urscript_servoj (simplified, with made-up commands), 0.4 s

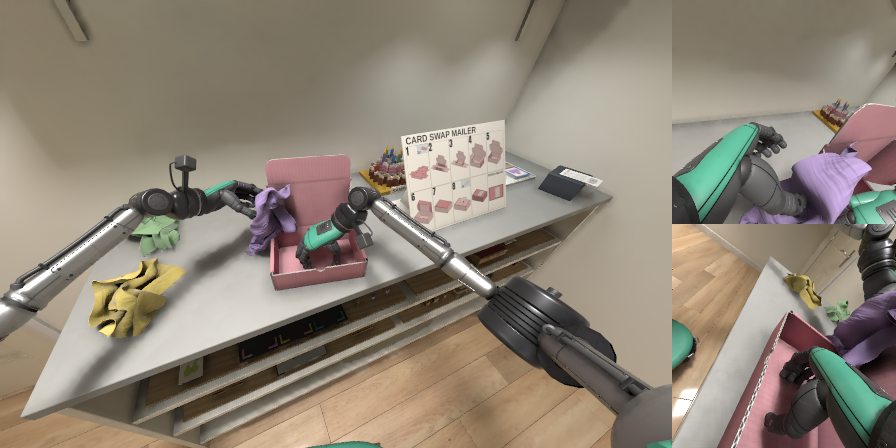R joints 57 21 -50 77 76 -76 -53, 531 -11 17, 2 0 -100, 0 100 0, 52, tips 17 9 124, 21 76 124, 4 77 125, -13 81 122, -28 83 109. L joints 52 46 -42 89 84 -39 38, 631 131 142, 5 -81 -58, -100 -5 -2, 71, tips 18 -3 124, 21 -88 125, 4 -88 126, -13 -88 122, -27 -89 109. Torso joints 231. Base. Head -6 33. Camera 148 -8 490, 75 -9 -66, -10 -99 1
right: servoj([0.9927, 0.3585, -0.8646, 1.3395, 1.3239, -1.3218, -0.9295])
right: rq_move(116)
right: set_thumb([0.017, 0.009, 0.124])
right: set_index([0.021, 0.076, 0.124])
right: set_middle([0.004, 0.077, 0.125])
right: set_ring([-0.013, 0.081, 0.122])
right: set_little([-0.028, 0.083, 0.109])
left: servoj([0.9056, 0.8067, -0.7417, 1.5493, 1.4595, -0.6821, 0.6714])
left: rq_move(68)
left: set_thumb([0.018, -0.003, 0.124])
left: set_index([0.021, -0.088, 0.125])
left: set_middle([0.004, -0.088, 0.126])
left: set_ring([-0.013, -0.088, 0.122])
left: set_little([-0.027, -0.089, 0.109])
set_torso([0.231])
set_base([0.000, 0.000, 0.0000])
set_head([-0.1017, 0.5789])

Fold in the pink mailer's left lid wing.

right: servoj([0.9836, 0.3533, -0.8700, 1.3215, 1.3202, -1.3093, -0.9435])
right: rq_move(122)
right: set_thumb([0.015, 0.014, 0.124])
right: set_index([0.021, 0.080, 0.125])
right: set_middle([0.004, 0.080, 0.125])
left: servoj([0.8739, 0.8686, -0.6752, 1.5274, 1.5755, -0.7182, 0.5616])
left: rq_move(63)
left: set_thumb([0.026, -0.001, 0.124])
left: set_index([0.021, -0.088, 0.126])
left: set_little([-0.027, -0.091, 0.109])
set_base([0.000, 0.000, -0.0001])
set_head([-0.0993, 0.5791])
